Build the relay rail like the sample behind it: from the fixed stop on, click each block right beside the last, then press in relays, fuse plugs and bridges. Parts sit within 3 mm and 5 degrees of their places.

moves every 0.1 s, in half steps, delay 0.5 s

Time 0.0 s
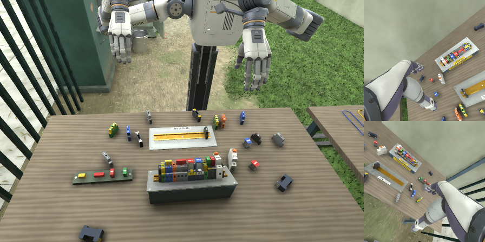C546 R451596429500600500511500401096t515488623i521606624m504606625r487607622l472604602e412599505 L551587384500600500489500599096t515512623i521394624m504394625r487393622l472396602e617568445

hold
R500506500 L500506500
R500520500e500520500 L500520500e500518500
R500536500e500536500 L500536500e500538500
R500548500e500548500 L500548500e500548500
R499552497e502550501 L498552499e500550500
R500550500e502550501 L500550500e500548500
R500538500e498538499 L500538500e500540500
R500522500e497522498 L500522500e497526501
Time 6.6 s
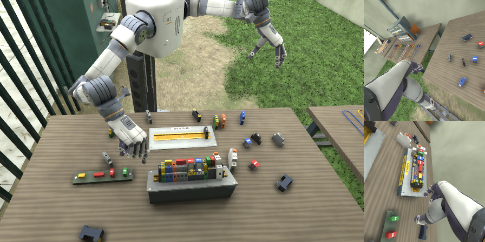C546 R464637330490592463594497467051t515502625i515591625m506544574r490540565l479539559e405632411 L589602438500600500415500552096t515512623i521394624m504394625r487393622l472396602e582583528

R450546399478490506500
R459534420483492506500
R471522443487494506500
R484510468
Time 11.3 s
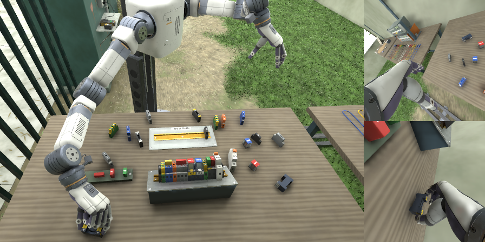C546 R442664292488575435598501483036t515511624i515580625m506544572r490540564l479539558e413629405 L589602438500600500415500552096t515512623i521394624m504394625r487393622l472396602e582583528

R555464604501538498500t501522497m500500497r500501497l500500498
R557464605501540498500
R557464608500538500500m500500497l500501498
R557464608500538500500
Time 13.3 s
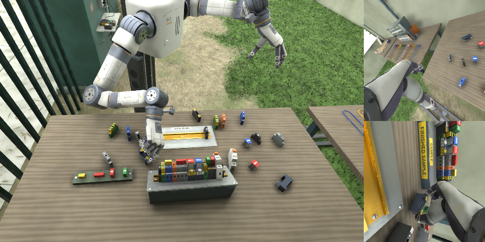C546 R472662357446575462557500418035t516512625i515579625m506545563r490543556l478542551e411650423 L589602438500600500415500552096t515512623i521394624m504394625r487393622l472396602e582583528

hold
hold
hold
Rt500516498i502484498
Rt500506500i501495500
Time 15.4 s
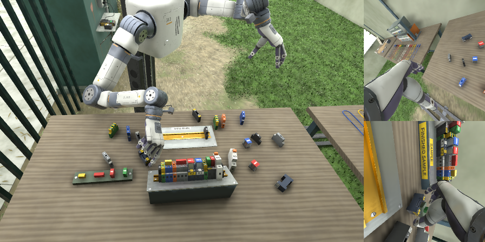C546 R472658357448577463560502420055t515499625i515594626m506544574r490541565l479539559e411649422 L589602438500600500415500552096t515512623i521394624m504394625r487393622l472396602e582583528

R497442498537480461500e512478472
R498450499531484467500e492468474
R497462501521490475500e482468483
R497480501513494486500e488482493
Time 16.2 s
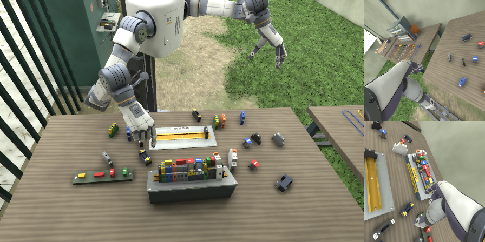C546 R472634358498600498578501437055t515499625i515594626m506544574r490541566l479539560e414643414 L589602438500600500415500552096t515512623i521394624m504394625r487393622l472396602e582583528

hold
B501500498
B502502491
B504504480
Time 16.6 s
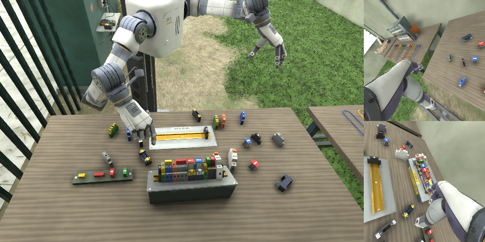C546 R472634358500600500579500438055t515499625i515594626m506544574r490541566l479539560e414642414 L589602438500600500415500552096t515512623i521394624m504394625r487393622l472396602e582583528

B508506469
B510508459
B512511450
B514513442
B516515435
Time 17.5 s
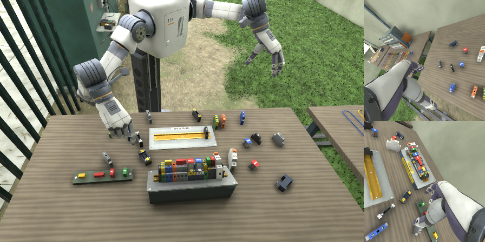C546 R448634360500600500565500424055t515499625i515594626m506544574r490541566l479539560e402642425 L578602417500600500426500567096t515512623i521394624m504394625r487393622l472396602e587583509

B513525417
B512525418
B511524422
B508524426
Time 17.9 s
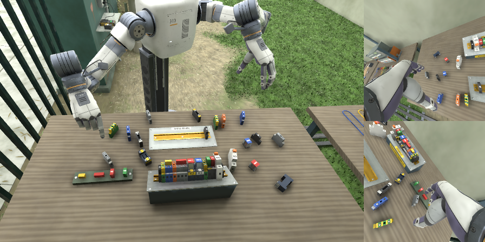C546 R424634370500600500549500413055t515499625i515594626m506544574r490541566l479539560e391642444 L563602399500600500441500581096t515512623i521394624m504394625r487393622l472396602e590583485

B506523430
B505520436
B503517444
B502515452
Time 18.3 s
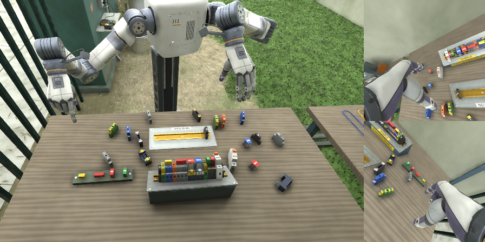C546 R398634389500600500527500404055t515499625i515594626m506544574r490541566l479539560e384642469 L540602385500600500462500592096t515512623i521394624m504394625r487393622l472396602e587583462

B501512463
B500508473
B500505483
hold
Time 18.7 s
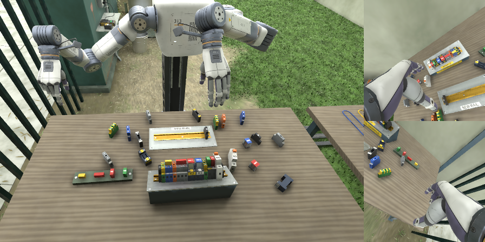C546 R382634411500600500508500400055t515499625i515594626m506544574r490541566l479539560e383643492 L520602380500600500480500598096t515512623i521394624m504394625r487393622l472396602e581583447

hold
hold
hold
hold
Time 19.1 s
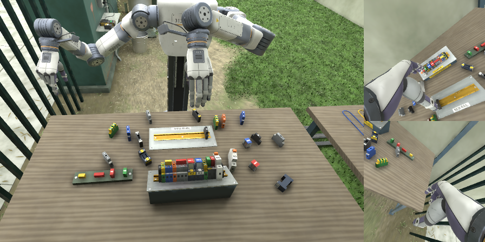C546 R375634423500600500499500400055t515499625i515594626m506544574r490541566l479539560e384642504 L510602379500600500489500599096t515512623i521394624m504394625r487393622l472396602e577583441

hold
Li499500500m500508500r500502501
Li497500500m500530494r500525500l501510505
Li495500500m501553474r501555484l504540505
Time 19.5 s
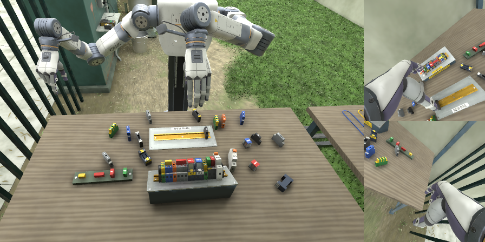C546 R375634423500600500499500400055t515499625i515594626m506544574r490541566l479539560e383642503 L510602379500600500489500599096t515512623i521394624m504394625r487393622l472396602e577583441

Li495500500m502552453r502560458l507562484
Lm502531457r502539446l506553457
Lm501510474r501514461l503526456
Lr501502483l500503472
Ll500500492
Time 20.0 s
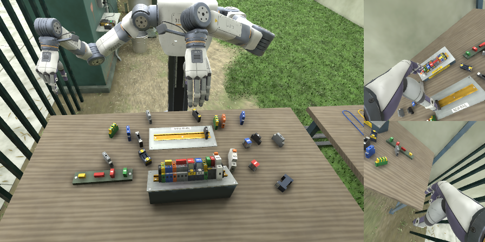C546 R375634423500600500499500400055t515499625i515594626m506544574r490541566l479539560e384642504 L510602379500600500489500599087t515512623i518394624m504425618r488420621l473409608e577583441

Lr500500498l501500498
Ll501500498
hold
hold
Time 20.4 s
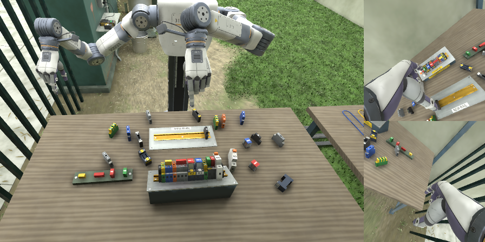C546 R375634423500600500499500400055t515499625i515594626m506544574r490541566l479539560e384642504 L510602379500600500489500599072t515512623i515395624m506456576r490460569l479462566e577583441

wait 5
L520520489500502500500t500494502i500512502
L545542475500506500500t500488502i500517502
L572566464500510500500t500489501i500516501
L585576457500512500500t500489500i500504500
L592584454500512500500i500499500
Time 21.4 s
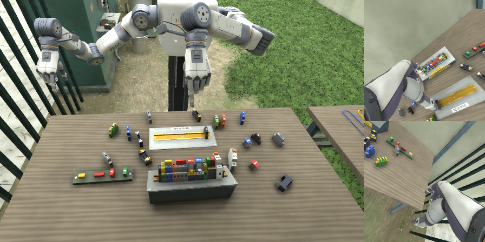C546 R375634423500600500499500400055t515499625i515594626m506544574r490541566l479539560e384642504 L510602379500600500489500599072t515512623i515395624m506456575r490460566l479461560e577583441

L591586451500512500500t500486501i501516500m500500498r500500499l500500498
L591586451500512500500t500496500i500503500m500500499r500499500l500500499e556544523
L591586451499512502500t501479499i501520499m500500498r500499499l500500499e550542525
L589582455499512502500t500503499i500493499m500500501r500500501l500500501e539538521
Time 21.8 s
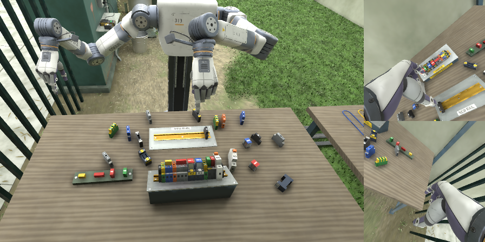C546 R375634423500600500499500400055t515499625i515594626m506544574r490541566l479539560e384642504 L520612374500600500494500600052t515501625i515412626m506456575r490460566l479461560e587591442

L583576458500512500500i500493499
L561556466498508499500i499488500
L540538479498504499500
L519518491
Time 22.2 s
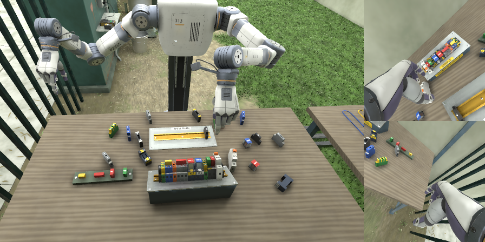C546 R375634423500600500499500400055t515499625i515594626m506544574r490541566l479539560e384642504 L540629364500600500503500600038t515491625i516419626m506456574r490460565l479461559e599601447

L506504497500502500500
hold
hold
L497500501
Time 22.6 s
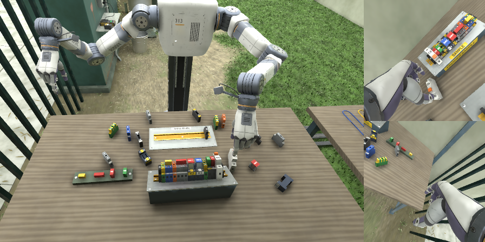C546 R375634423500600500499500400055t515499625i515594626m506544574r490541566l479539560e384642504 L555644356500600500510500599043t515493624i515413625m506456574r490460566l478461560e602607449

hold
hold
hold
L500520500500498500500t500494500i500504500
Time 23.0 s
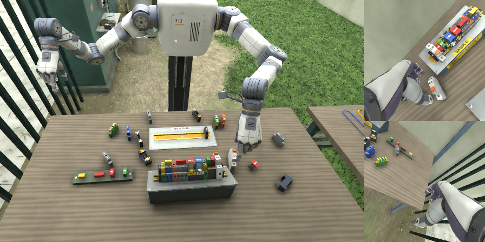C546 R375634423500600500499500400055t515499625i515594626m506544574r490541566l479539560e383642503 L557645355500600500511500599044t515494624i515413626m506456574r490460566l478461560e603607449

L497538501
L497546501500498500500i500504500
L497542501t500496500i500504500
L500530500t500497500i500504500
L500520500t500497500i500504500
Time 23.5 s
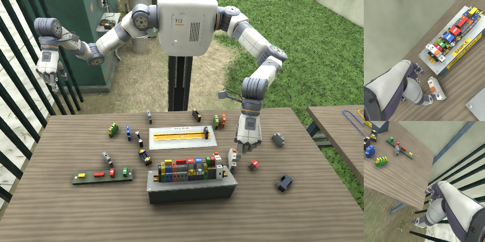C546 R375634423500600500499500400055t515499625i515594626m506544574r490541566l479539560e383642503 L556645355500600500511500599044t515493624i515413626m506456574r490460566l478461560e602608450

L500510500t500497500i500505500
Lt500496500i500505500
Li500505500
Lt500501500i500506500
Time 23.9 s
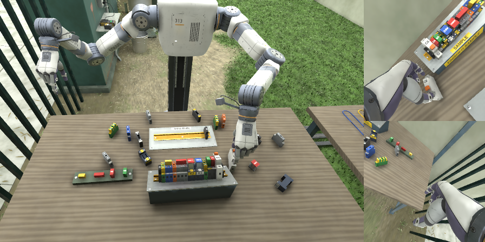C546 R375634423500600500499500400055t515499625i515594626m506544574r490541566l479539560e383642503 L556654355500600500510500600035t515487624i515418626m506456574r490460566l478461560e602612450

Li500506500
Lt500497500i500503500
R504500498 L499496502t501490499i501507498m500500498r500500498l501499498
R523504488501496498500 L497476505500498500500t501484498i501511497m500500497r500500497
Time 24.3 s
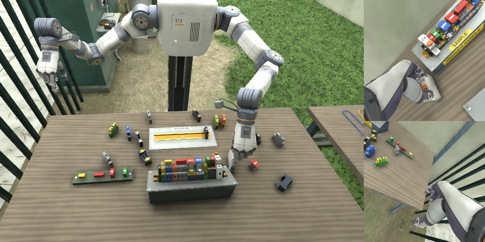C546 R375634423500600500499500400055t515499625i515594626m506544574r490541566l479539560e383642503 L556656355500600500510500599028t515483624i515424626m506456574r490460566l478461560e602613450

R547510474499492497500 L490454513t501485498i502514497m500500497l501499497
R574516460500488496500 L468446539499492502500t501485497i502515497m500500497r500500497l501500497e515476502
R594520451501486494500 L444452567500488500500m500500497r500500497
R603520447501486494500 L434456582500486500500m500500497r500500497l500500498
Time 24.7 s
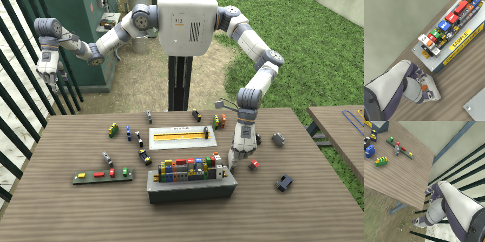C546 R375634423500600500499500400055t515499625i515594626m506544574r490541566l479539560e383642503 L556656355500600500510500600028t515484624i515427626m506456574r490460566l478461560e602613450

R606522446501484494500 L430460584500484500500m500500497r500500497l500500498
R607522444500484493500 L430462584500484500500
R606522442500484493500e523506441 L430472584502486501500m500500497r500499497l500499498e482488487
R608522443500484493500e531512435 L438498575502488501500
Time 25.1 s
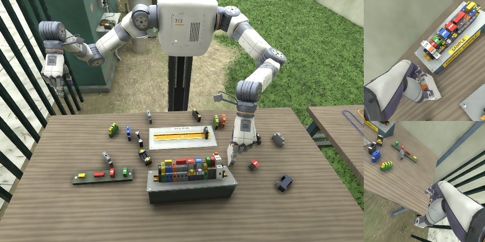C546 R390637415503600501507501400055t515499625i515594626m506544574r490541566l479539560e384642499 L549646363500600500505500600025t515482624i516427625m506456570r490460562l479460556e605609451

R608522443500484493500e539514433 L451528559503488499500m500500497r500499498l500499498
R607522444501484494500e547516432 L471542534
R606522442501484494500 L488540512m500499498r500499499l500499498
R608524443500484493500 L499526502
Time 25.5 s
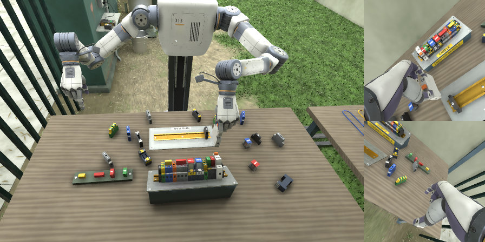C546 R412641404507600503518502402055t515499625i515594626m506544574r490541566l479539560e387642489 L535639381500600499494501600025t515482624i516427625m506456567r490460559l479460554e603607450

R605522443500484493500
R600520448500484493500 Lr500499499
R590518453500486493500
R567514465500490496500
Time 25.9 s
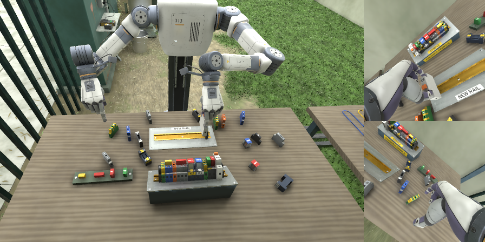C546 R435646392511599505530502405055t515499625i515594626m506544574r490541566l479539560e396645474 L528646389500600500489500599025t515482624i516427625m506456564r490459557l478459552e600611449

R544510477499494497500
R520504489
hold
hold
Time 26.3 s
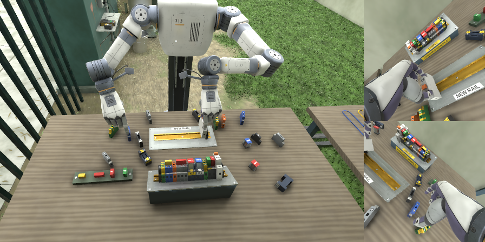C546 R454650382514599507540501408055t515499625i515594626m506544574r490541566l479539560e409647462 L528647389500600500489500599026t515482624i516427625m506455563r490458556l478458551e600611449

R499500502
hold
hold
L502512501501498498500
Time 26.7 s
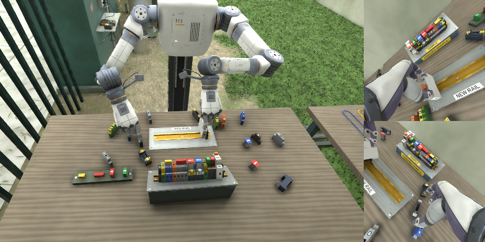C546 R462652377515599508543500410055t515499625i515594626m506544574r490541566l479539560e413647459 L528647389500600500489500599026t515482624i516427625m506455563r490458556l478458551e600611449

L504526500504498498500
L504532500
L504528500
L503526502
L502524501
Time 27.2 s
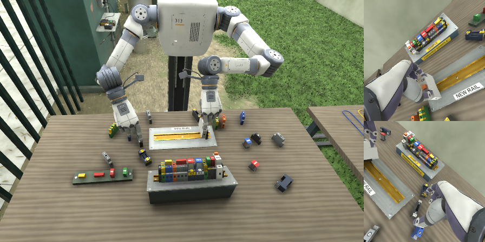C546 R462652378516599507543500410055t515499625i515594626m506544574r490541566l479539560e413647459 L529647389500600500488500599026t515482624i516427625m506455563r490458556l478458551e600612449

L500526500
L502534501
L502536501
L504536500504498498500
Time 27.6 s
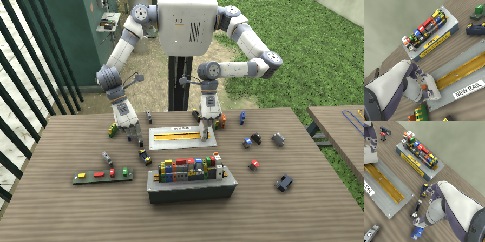C546 R462652378516599507543500410055t515499625i515594626m506544574r490541566l479539560e413647459 L529654389501600502488498599026t515482624i516427625m506455563r490458556l478458551e601615450

hold
hold
R501516494t500503500i500496500 L502520501t501488499i501510498
R501526494 L502508501t500496500i500503500
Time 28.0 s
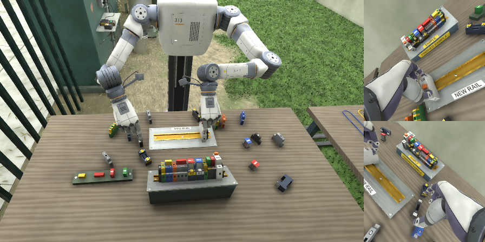C546 R461651378516599507543500410055t515499625i515594626m506544574r490541566l479539560e413647459 L529654389501600500488500599026t515482624i515428625m506455563r490458556l478458551e601616451

R502532497t500503500i500496500 L502504501t500501500i500499500
R500530500t500503500i500496500 L502502501t500503500i500497500
R502530501t500503500i500496500 L502500501t500505500i500495500
R500530500t500503500i500496500 L500498500t501508500i500489500m500501505r500500503l500502504
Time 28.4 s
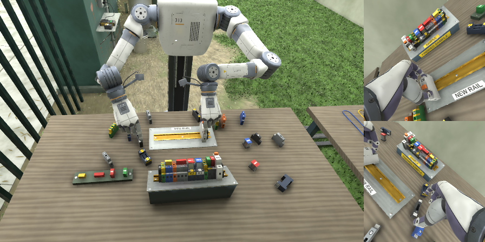C546 R462652378516599507543499410054t515500625i515594626m506544574r490541566l479539560e413647459 L529654389501600500487500599026t514483624i516428625m506455563r490458556l478458551e600616451

R500524500t500503500i500496500 Lt501505500i500488500m500502507r500501504l500501503
R500518500t500503500i500496500 Li500492500m500502508r500502507l501502506
R500510500t500503500i500496500 Li500498500m500500506l501500504
Rt500503500i500496500 Li500501500m500499504r500500504
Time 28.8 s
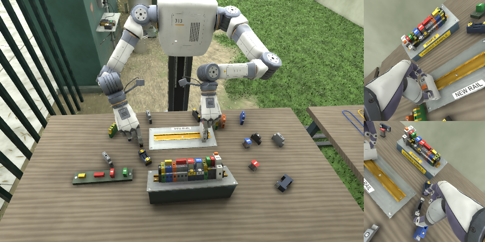C546 R462659378516599507543500410047t515504625i515588626m506544574r490541566l479539560e413650462 L529654389501600501487499599031t514486624i516425625m506455563r490458556l478458551e600616450

Rt500503500i500495500 Lr500500502l500500502
Rt500503500i500495500 Lr500500502l500500502
Rt500503500i500495500 Lm500500501
Lr500500502l500500501
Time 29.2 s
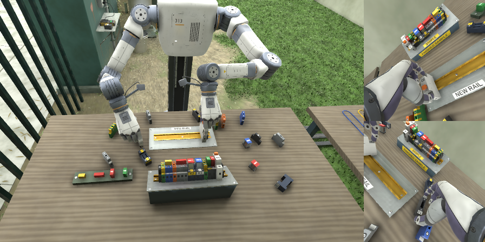C546 R462663378516599507543500410041t515507625i515583626m506544574r490541566l479539560e413651463 L529654389501600502487498599040t515491624i515415625m506457572r490460563l479460556e600615450

R502496501t501511499i501489498m500500498r500500498l500501498 L501496498t500505500i500495500l500501501
R514476504500502500500t501519498i502482497m500500497r500500497l501500497 L507474495498504499500t500510500i500491500e506478497
R532456505500504500500t501520497i502481496m500500497l501501497 L520454486497508494500
R572462512500510500500t501522497i502479496m500500497r500500497l501501497 L552466463493520484500
R611480521500516500500m500500497r500500497 L582496439491532476500
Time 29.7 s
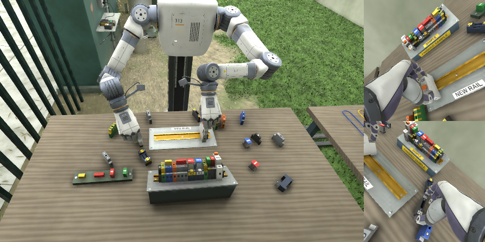C546 R462663378516599507543500410037t515509625i515579626m506544574r490541566l479539560e413651463 L529654389501600502487498599040t515491624i516415625m506456574r490460565l478460559e600615450

R632492524500520500500m500500497l500500498 L601514427489540471500
R635492523500522500500m500500497r500500497l500500498 L606518423488542470500
R632494524500520500500 L604518426486540469500e541486524
R631494526500520500500m500500497r500501497l500501498 L603518428486540469500
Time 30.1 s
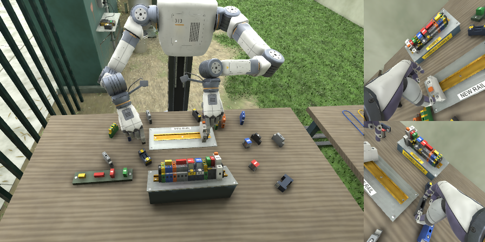C546 R469656379516599506540500408035t515511624i515578625m506544571r490541563l479540556e417650460 L534648385507600499494502600054t515500624i515407625m506456574r490460566l478461560e603610450

R626492523500520500500e583490472 L601516427485542470500
R617494522500518500500m500500497r500501498l500501498e555468462 L604518426485542470500
R589496515500512500500e529460462 L605520425486540469500
R557498510501508498500e517468471 L604520426486540469500
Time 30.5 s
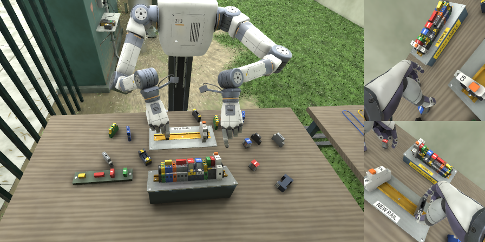C546 R497655384517598504526500403035t515511624i515578625m506544567r490541559l479540554e434653455 L556651369526595486524507597054t515501624i515407625m506456574r490460566l478461560e612607455

R527498505501504498500m500501499r499501499e509484484 L598520428487540471500
R508500502e503494495 L591518435487538474500
L573512450490528478500
L547506467490518485500
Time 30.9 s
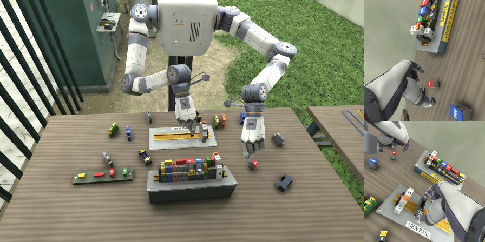C546 R521654388517599502513499401035t515511624i515578625m506544564r490542557l478541552e447649448 L579654353540586468553507585054t515501624i515407625m506456574r490460566l478461560e616606458

L524504484495510493500
hold
hold
hold
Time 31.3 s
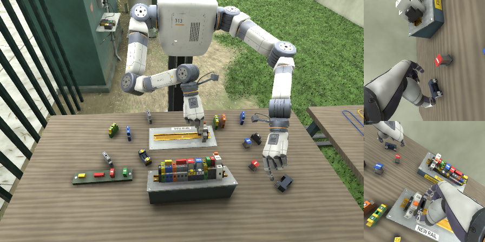C546 R524653389517598502511500401036t515511624i515578625m506545563r490542556l478541551e448646446 L599657338545573449574501567054t515501624i515407625m506456574r490460566l478461560e614605456

hold
R504512498e491494495 L500500500
R505524496e483490493
R504530498e485496498
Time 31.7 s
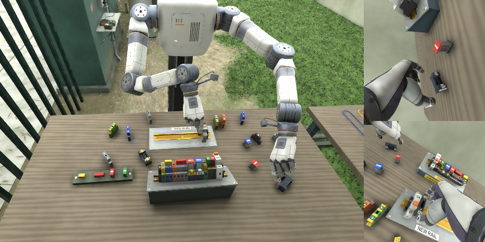C546 R524653389517598502512500401036t515511624i515578625m506545563r490542556l478541551e448646446 L600657337545572447576501565054t515501624i515407625m506456574r490460566l478461560e613606456

R503528499
R504524500
R503518499
R502510501
hold
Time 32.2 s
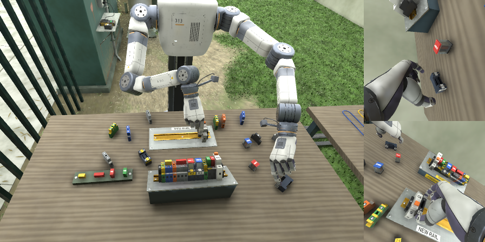C546 R525657388517598502512500401036t515511624i515578625m506545563r490542556l478541551e445645445 L600657337545572447576501565054t515501624i515407625m506456574r490460566l478461560e613607456

hold
hold
R500504500t501533493i504468491
R500508500t503543489i506460486
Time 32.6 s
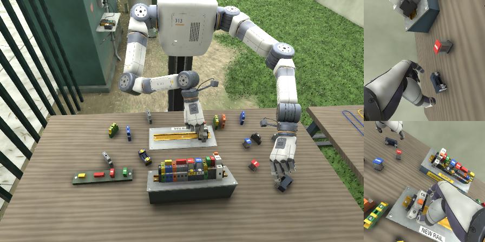C546 R525661388517598502512500401036t515510624i515578625m506545563r490542556l478541551e445647446 L600657337545572447576501565054t515501624i515407625m506456574r490460566l478461560e613606456

R500514500t503543488i506459485
R500522500500498500500t503544487i507458484r500501499
R500528500
R501532498502496501500
R503532499
